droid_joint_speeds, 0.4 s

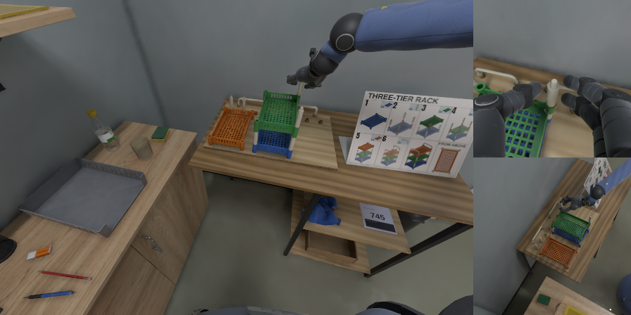R joints 120 48 -124 110 -50 -33 -120, 949 -335 243, 79 -10 -61, -12 -99 1, 30, tips 0 -27 176, 15 26 178, -15 25 178. Torso joints 653. Base. Camera 137 -11 629, 69 -3 -72, -5 -100 0

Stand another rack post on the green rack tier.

[0.16, -0.02, 0.03, -0.02, -0.14, 0.15, 0.05, 0.80, 0.000, 0.000, 0.000, 0.000, 0.000, 0.000, 0.000, 0.000, 0.000, 0.000, 0.000, 0.000, 0.000]
